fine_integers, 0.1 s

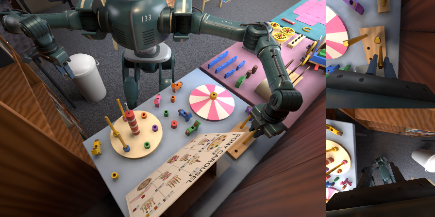R 321 -278 248, 0 0 -100, -42 -91 0, 49. L 498 517 145, 0 0 -100, 90 43 0, 19. Base. Camera 813 203 750, -55 -7 -83, -8 100 -3
32052,-27754,24835,-30687,6692,-2,4896,49826,51749,14532,-16834,-26516,21,1874,0,0,0

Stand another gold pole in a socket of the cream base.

32047,-27729,24862,-30687,6692,-2,4897,49813,51755,14530,-16836,-26509,21,0,-16,-3,1
